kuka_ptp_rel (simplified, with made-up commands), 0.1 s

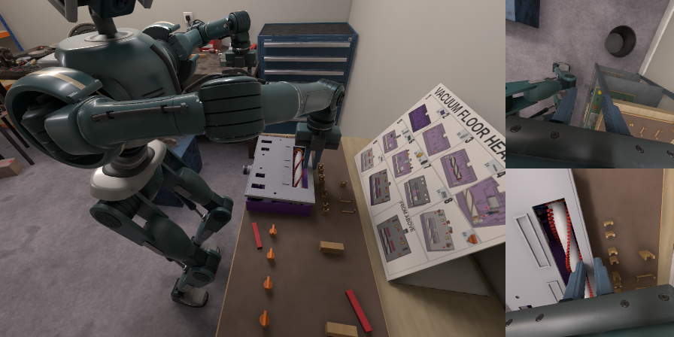R joints 101 5 -113 69 -69 77 149, 512 -10 72, -6 -3 -100, 100 -2 -6, 15. L joints 118 95 -100 140 -78 104 -45, 260 346 165, 0 1 -100, 100 0 0, 40. Torso joints 353. Base. Camera 430 -528 507, -13 74 -66, 99 14 -4

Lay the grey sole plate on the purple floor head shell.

R: PTP_REL {A1 -0.15, A2 0.01, A3 -0.08, A4 -0.04, A5 -0.09, A6 -0.14, A7 -0.04}
R: GRIP(0.2)
